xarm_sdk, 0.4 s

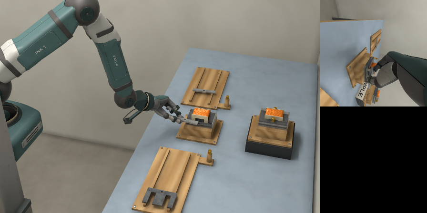R 457 -451 90, 1 -80 -59, 100 0 1, 2, tips 15 34 124, 16 59 126, 7 44 63. Base. Camera -857 -790 1082, 78 25 -57, 30 -96 0
arm.set_servo_cartesian([457.0, -450.8, 89.9, 178.8, 53.5, 89.1])
arm.set_gripper_position(18)
arm.move_thumb(15.5, 34.4, 123.9)
arm.move_index(15.6, 58.9, 125.5)
arm.move_middle(6.6, 44.0, 63.2)
base.move(0.0, 0.0, 0.0)

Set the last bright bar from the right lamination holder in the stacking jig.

arm.set_servo_cartesian([454.8, -450.6, 91.3, 178.5, 53.5, 88.9])
arm.set_gripper_position(0)
arm.move_thumb(18.1, 59.1, 113.5)
arm.move_index(20.6, 34.2, 114.6)
arm.move_middle(6.5, 44.0, 63.0)
base.move(15.5, 0.0, 0.0)
